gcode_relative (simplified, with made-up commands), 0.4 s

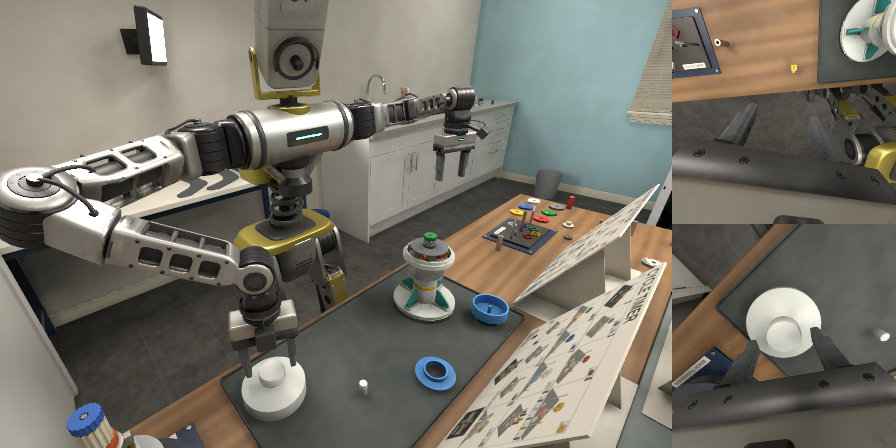R 316 -271 81, 1 0 -100, 42 91 0, 70. L 251 403 276, 1 0 -100, -32 -95 -1, 70. Base. Camera 728 -448 578, -69 58 -44, 66 75 -3

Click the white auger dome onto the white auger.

T1 G91 G1 X0.9 Y-0.3 Z-21.7 A-0.3 B0.5 C0.0 S70.2
